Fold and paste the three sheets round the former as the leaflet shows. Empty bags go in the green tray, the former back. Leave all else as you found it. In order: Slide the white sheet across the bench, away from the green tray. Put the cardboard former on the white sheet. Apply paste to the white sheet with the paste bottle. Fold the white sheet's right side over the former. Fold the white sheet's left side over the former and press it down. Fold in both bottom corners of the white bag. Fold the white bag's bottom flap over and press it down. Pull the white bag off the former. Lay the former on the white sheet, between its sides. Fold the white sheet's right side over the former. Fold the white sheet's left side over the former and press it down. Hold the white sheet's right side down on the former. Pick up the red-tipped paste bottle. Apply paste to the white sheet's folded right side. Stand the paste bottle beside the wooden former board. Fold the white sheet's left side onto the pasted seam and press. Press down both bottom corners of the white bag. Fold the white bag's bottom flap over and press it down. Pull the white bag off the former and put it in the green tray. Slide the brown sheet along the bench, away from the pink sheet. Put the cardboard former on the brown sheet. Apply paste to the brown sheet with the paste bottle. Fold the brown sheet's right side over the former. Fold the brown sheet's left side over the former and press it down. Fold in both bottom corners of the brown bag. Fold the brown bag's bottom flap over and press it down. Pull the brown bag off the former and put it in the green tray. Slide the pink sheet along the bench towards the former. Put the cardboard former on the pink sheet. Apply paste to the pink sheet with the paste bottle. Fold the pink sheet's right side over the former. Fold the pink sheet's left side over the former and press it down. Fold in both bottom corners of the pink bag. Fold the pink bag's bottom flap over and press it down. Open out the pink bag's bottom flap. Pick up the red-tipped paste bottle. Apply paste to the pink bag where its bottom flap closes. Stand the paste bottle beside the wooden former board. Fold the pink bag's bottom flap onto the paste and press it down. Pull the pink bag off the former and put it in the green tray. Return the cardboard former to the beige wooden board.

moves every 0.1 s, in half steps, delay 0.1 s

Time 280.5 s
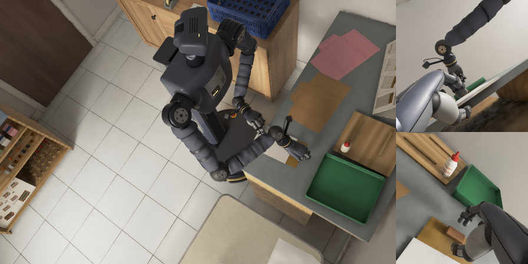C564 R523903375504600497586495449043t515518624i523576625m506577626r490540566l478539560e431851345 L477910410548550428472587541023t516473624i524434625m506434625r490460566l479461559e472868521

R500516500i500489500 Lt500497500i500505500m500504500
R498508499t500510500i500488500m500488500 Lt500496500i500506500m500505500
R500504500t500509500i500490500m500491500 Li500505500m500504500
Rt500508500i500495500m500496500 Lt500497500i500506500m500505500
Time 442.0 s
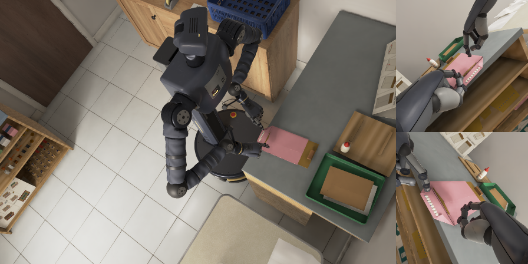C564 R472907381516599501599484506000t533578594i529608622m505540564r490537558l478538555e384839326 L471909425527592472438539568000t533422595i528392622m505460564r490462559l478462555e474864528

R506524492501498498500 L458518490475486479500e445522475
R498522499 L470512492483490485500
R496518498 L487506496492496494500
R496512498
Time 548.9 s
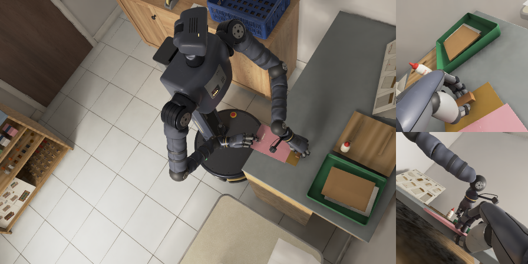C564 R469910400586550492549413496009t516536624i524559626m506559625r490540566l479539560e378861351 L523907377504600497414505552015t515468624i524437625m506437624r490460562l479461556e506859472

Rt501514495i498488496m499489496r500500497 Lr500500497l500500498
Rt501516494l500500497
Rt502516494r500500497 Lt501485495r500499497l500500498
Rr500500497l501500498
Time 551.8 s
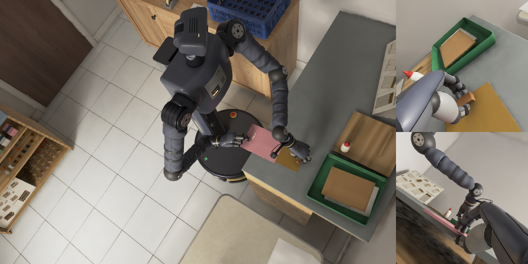C564 R456910402587549490549413495006t516536624i524556625m507557625r490542556l478541551e371859351 L523906368504600497415505553015t515468624i523438625m506438624r490458556l478459551e506857464

R453502510e486494502 L501500471500502500500
R453502510499502502500 L502498470
R453502508499504502500 L502500470498502499500
R453502508 L499500470
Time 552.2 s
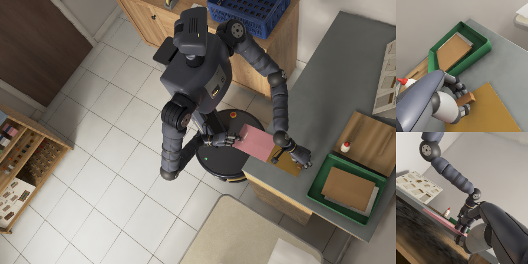C564 R444910403586549488549413494006t516536624i524556625m507557625r490542556l478541551e366858352 L524906361504600497416505554015t515468624i523438625m506438624r490458556l478459551e504855456

R454502511501502503500 L501498471500502500500
R455500509 L502498470t501485495i499508497m500507498r500499500
R455502509499502502500 L501500471500502500500e504480470
R462502508500502500500 L501500476e510476476
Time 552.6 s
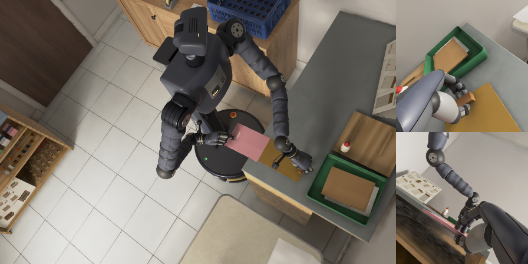C564 R435909405586549488549413493006t515536624i524556625m507557625r490542556l478541551e363857353 L524906355504600497417505555015t515468624i523438625m506437625r490458556l478459551e503853451

R471500508502502501500 L501498480e505482480
R487500504501502503500t501516494i498492497r500501500 Le503490490
L499500497
R500502500
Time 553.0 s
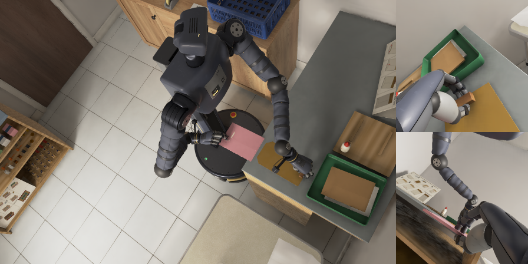C564 R429910407586549486548413492006t515536624i523556625m507557625r490543556l478541551e361857355 L524906351504600497417505556015t514468624i524438625m506437625r490457556l478459551e504849447

hold
L500496500
L502480501501502503500e515488501
L504462502503500504500e530474499
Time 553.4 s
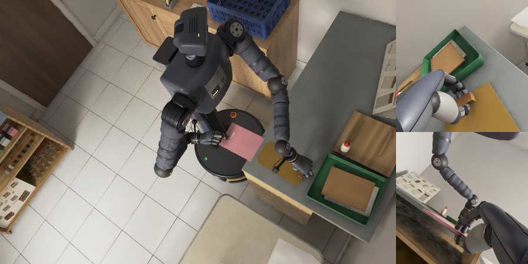C564 R429910406586549486548413492006t515536624i523556625m507557625r490543556l478541551e361857355 L524905351503600497417504556015t514468624i524438624m506437625r490457556l478459551e505848447

R504500497 L511450510504500504500e533474505
R507498495 L519450521504500506500e533482519
R513496491 L531460540
R519494489 L543472562501500503500
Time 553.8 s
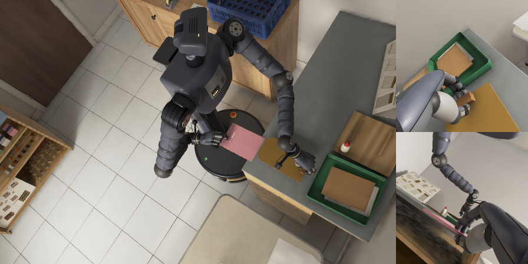C564 R430909406586549486548413492006t515536624i523556625m507557625r490543556l478541551e361857355 L527895354500600499417501556015t514468624i524438624m506438625r490457556l478459551e511844448

R521492488 L552482575
R522488487 L554486581502500501500
R521480486500500500500 L551488581
R518472487 L550488583
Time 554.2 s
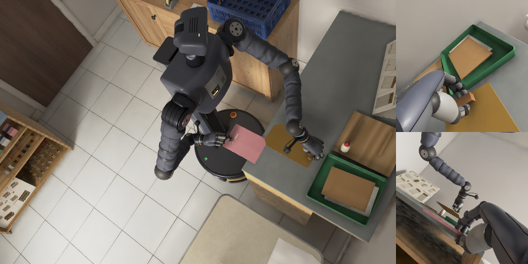C564 R434907403586549486549413492005t515537623i523556625m507557625r490543556l478541551e362855352 L538891371500600500417500556015t514468624i524438624m506438625r490457556l478459551e519844464

R514464489499500497500 L545492585
R514458489 L540494589
R516452490498500495500 L535494591
R516448490499500493500 L532496592
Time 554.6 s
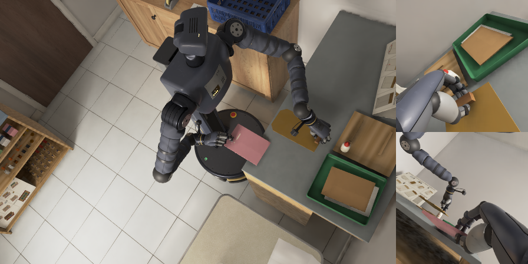C564 R438898400587548486547412493003t515538623i523555625m506555625r490543556l478541551e361852348 L547889390500600500417500556015t514468624i524438624m506438625r490457556l478459551e524844483

R517444488499500493500 L532496592
R518442487499500493500 L532498592
R514450489499500493500 L533498590e502468586
R511460492499500493500 L531498589
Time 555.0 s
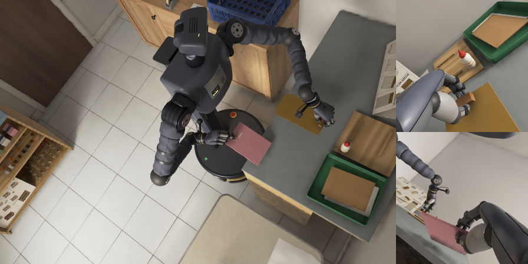C564 R442885397589543486542410493001t515539622i523556625m507555625r490543556l478541551e360847342 L555889413500600500417500556015t514468624i524438624m506438625r490457556l478459551e525838508

R507478495 L526496578
L520496559
L512498530
Rt501512496 L503500508
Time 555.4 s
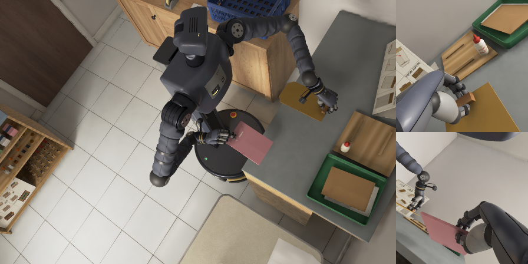C564 R443882397590541485540409494001t515539622i523556625m507555625r490543556l478541551e360846341 L559888426500600500417500556015t514468624i524438624m506438625r490457556l478459551e523833520

L500500500
R500498500
hold
R504500497
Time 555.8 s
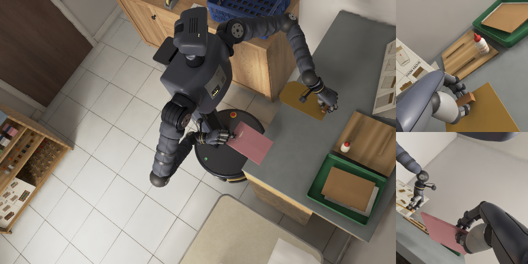C564 R443882397590541485540409493001t515539623i523556625m507555625r490543556l478541551e360846341 L559888426500600500417500556015t514468624i524438624m506438625r490457556l478459551e523833520

R527498487
R555494474500502500500
R581490464
R594488460500502500500e542508483
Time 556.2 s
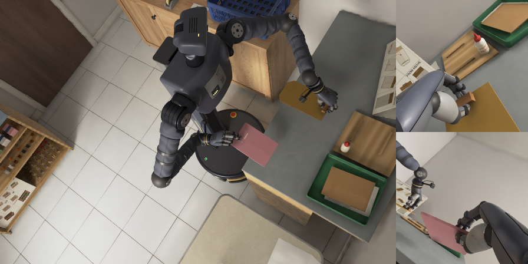C564 R452881393590541485540409493001t515539623i523556625m507555625r490543556l478541551e362846340 L559888426500600500417500556015t514468624i524438624m506438625r490457556l478459551e523833520

R599486458500502500500e548510484
R600486456500504500500e547510486
R599486454 Lt503484495i499507498
R599486454500504500500
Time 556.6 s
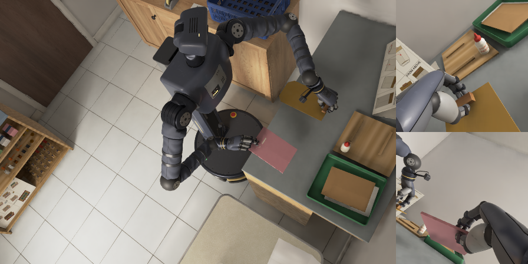C564 R474878383590541483540409492001t515539623i523556625m507555625r490543556l478541551e372848337 L559888426500600500417500556015t514468624i524438624m506438625r490457556l478459551e523833520

R600488456
R600488456500502500500
R601488455500504500500
R599488454e565506495
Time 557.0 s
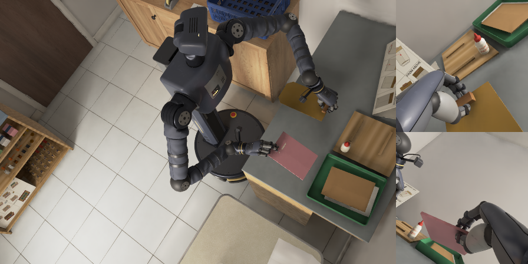C564 R497875373590540481539408491001t515539623i523556625m507555625r490543556l478541551e384851336 L559888426500600500417500556015t515468624i524438625m506438625r490457556l478459551e523833520

R598490453499502502500e566500493
R595494449501502503500e562500497
R588500446500502504500e557496497
R581504442502502505500e555492496 L503498499
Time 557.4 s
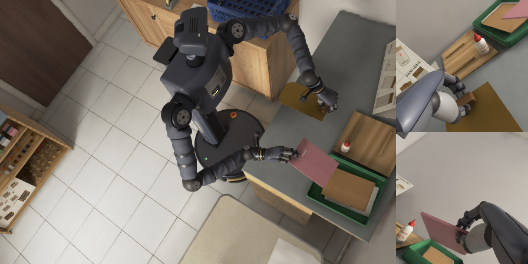C564 R518874362589541480540409490001t515539623i523556625m507555625r490543556l478541551e398852335 L559888426500600500417500556015t515468624i524438625m506438625r490457556l478459551e523833520

R577508440501502507500 L518490487
R575510439501500507500t501511497i499491497m499491496 L534480472
R576512437503500508500 L551474461
R573514438503500508500 L562468453
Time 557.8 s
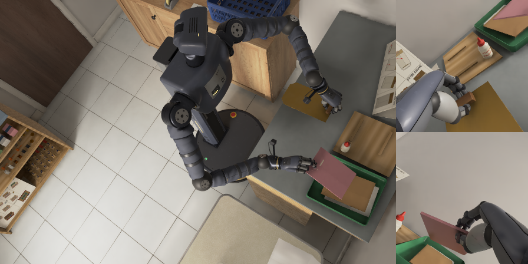C564 R538876348586546480545411489001t515539623i524555625m506555625r490543556l478541551e414849335 L567885421500600500417500556015t516468624i524438625m506438625r490457556l478459551e526833513

R563518446502500510500 L567464451t501484495
R551526456504500515500e547484504 L568464449e526482435
R531538473504502522500e534488504 L568464449
R515548487505502525500 L567464451
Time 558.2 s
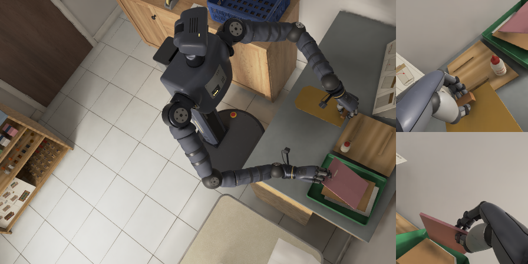C564 R549880339582554481552416487001t515539623i524555625m506555625r490543556l478541551e422847336 L580878411499600500417499556015t515468624i524438625m506438625r490457556l478459551e531831503

R506554496506500528500 L564464452
R504552497506500528500t502510497i499494498m499494497 L563464451
R501542498505500525500t501504498i500498499m500498499 L555470458
R500532500504500522500t500502499i500501500m500501500 L543478468
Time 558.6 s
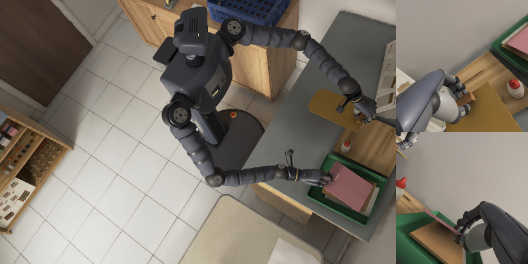C564 R550892338570570484568429484005t515535625i524554625m506555625r490543556l478541551e426846338 L594870401499600500417499556015t515468624i524438625m506438625r490457556l478459551e534826486

R502522501504500515500t499502499i500503500m500503501 L524488483
R502512501503500508500t499503498i500504500m500504500
R500504500500500504500t499501499i500504500m500503500
Rt500491499i501513500m500512499r500498503l500499501 L499498502
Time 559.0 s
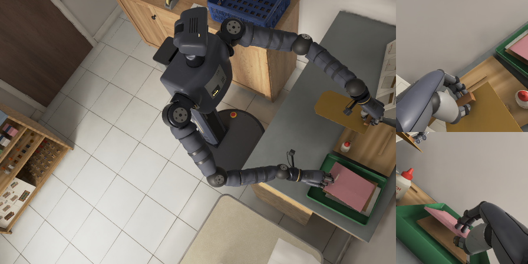C564 R550896338563576485574435482012t515532624i524558625m506559625r490543556l478541551e428845338 L599868397499600500417499556015t515468624i524438625m506438625r490457556l478459551e535823479

Rt500481499i499522499m500518499r500499503l500498505
Rt500483500i499518500m500517500r500498506l500499504
Rt500492500i499508500m500508500l500499503
Rt500499501m500502501l500500502
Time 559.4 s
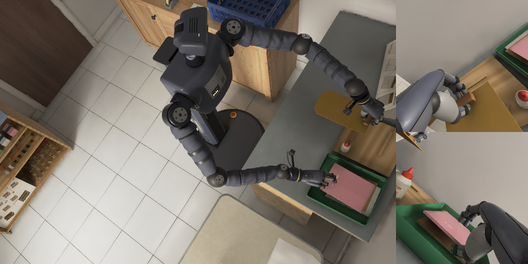C564 R550896338563577485574436482048t515515624i524579625m506577625r490541561l478540555e429844337 L599868397500600500417500556015t515468624i524438625m506438625r490457556l478459551e535823479

Rr500500502
Ri500499500r500500502l501500502
R497486501t500501500r500500502
R495470502r500500502l501500502
R490456502e490472470
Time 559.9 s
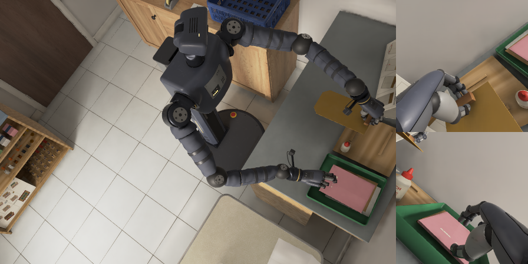C564 R550894338563577485574436482047t515516625i524577625m506578625r490541564l479539558e428843335 L599868398499600500417500556015t515468624i524438625m506438625r490457556l478459551e535823479

R479450503500502500500e482466464
R460448495499506497500l500500501e465470462
R440452490499510497500r500499501 Lt500484494i499507498
R424456486499512497500
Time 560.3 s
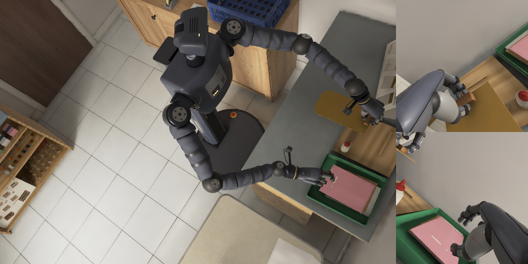C564 R545884338563576483573435481046t515516624i524577625m506578625r490541565l479539559e423837329 L599868398499600500417499556015t515468624i524438625m506438625r490457556l478459551e535823479

R416458485499512497500
R413458481499514497500
R413458481499514497500e428472475
R413458481499514497500e428468478
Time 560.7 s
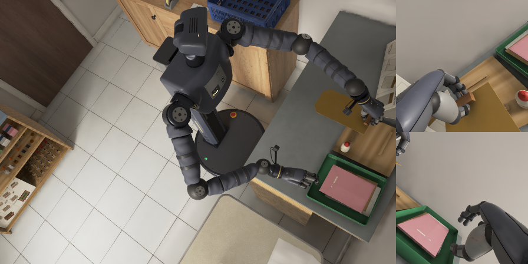C564 R527875334562575476570433474046t515516624i524577625m506578625r490540566l479539560e408833322 L599868397499600500417500556015t514468623i524438625m506438625r490457556l478459551e535823479

R413458481499514497500e428470484
R413458481499514497500e428468488
R413458481497514496500e428464491
R413458481498514495500
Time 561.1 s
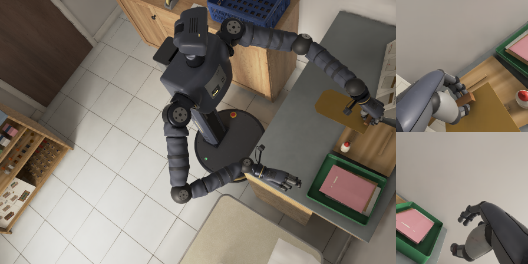C564 R507865329561573469566432467046t515516624i524577625m506578625r490540566l479539560e391826318 L599868398499600500417500556015t514468623i524438625m506438625r490457556l478459551e535823479

R415460482500514496500
R426464483499512497500
R439470487498510499500
R464482491498506499500
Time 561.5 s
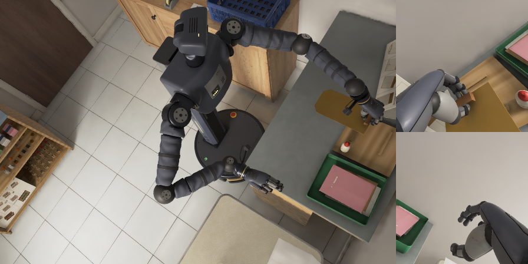C564 R487856325559571462560430461046t515516624i524577625m506578625r490540566l479539560e373815318 L599868398499600500417500556015t514468623i524438625m506438625r490457556l478459551e535823479

hold
R500500500
hold
hold
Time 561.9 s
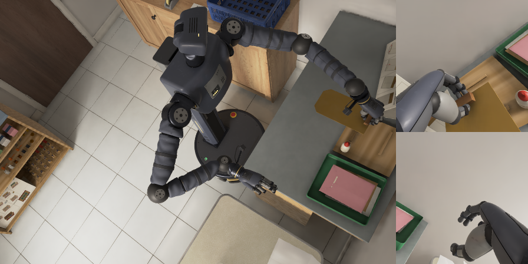C564 R484854324559571461559429461046t515516624i524577625m506578625r490540566l479539560e372814318 L599868397499600500417500556015t514468623i524438625m506438625r490457556l478459551e535823479

Le497508496
Le489522490
Le483532485
Le482532482
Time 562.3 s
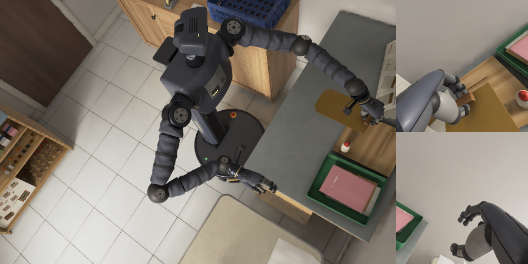C564 R484854324559571460559429461046t515516624i524577625m506578625r490540566l479539560e372814318 L599868398500600500417500556015t514468623i524438625m506438625r490457556l478459551e534826478

Le483530480
Lt502484495e481528479
Le480528477
hold
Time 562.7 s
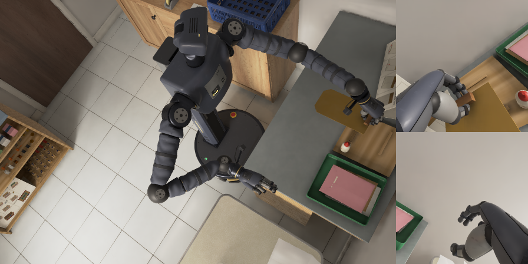C564 R484854324559571460559429461046t515516624i524577625m506578625r490540566l479539560e372814318 L599868398499600500417499556015t514468623i524438625m506438625r490457556l478459551e530832474

R500500500
hold
hold
hold
L501498503 B500500499
